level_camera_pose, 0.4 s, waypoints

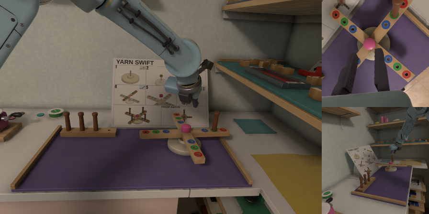R 115 227 607, 30 80 52, 85 1 -52, 29. Camera 418, 2 38 93, 100 -5 0
R529557402530580552585501448029

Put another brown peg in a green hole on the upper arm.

R492557406516580557596501472029
